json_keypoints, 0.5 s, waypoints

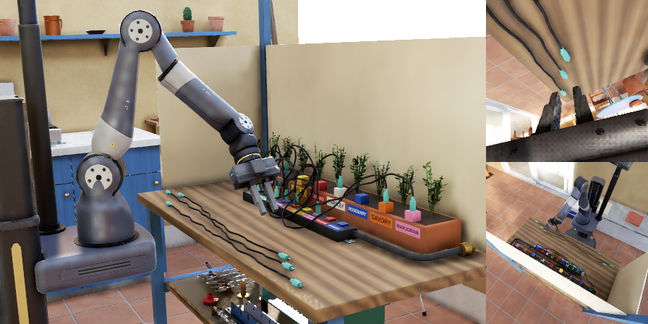R 392 -261 123, 4 -62 -79, 99 -8 11, 20. Base. Camera -290 -1504 505, 44 88 -19, 89 -45 -4
{"arm": {"points": [387.1, -187.4, 217.1, 372.0, -259.6, 120.3, 412.0, -262.8, 124.9]}, "base": [0.0, 0.0, 0.000]}

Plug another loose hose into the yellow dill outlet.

{"arm": {"points": [379.0, -240.5, 123.9, 363.1, -326.0, 38.7, 403.5, -324.1, 38.9]}}
